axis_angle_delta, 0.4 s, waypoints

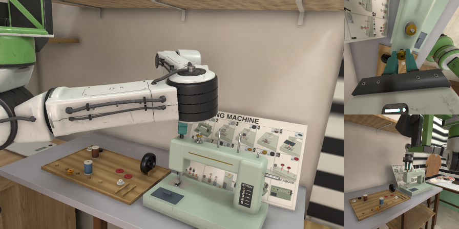R 853 -70 245, 0 0 -100, -80 -60 0, 23. Base. Camera 126 -556 540, 78 57 -27, 60 -79 6

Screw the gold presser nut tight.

position: 0.0 0.0 0.0; rotation: 0.00 0.00 -1.00 50.5; gripper: 1.4
base: 0.0 0.0 0.0
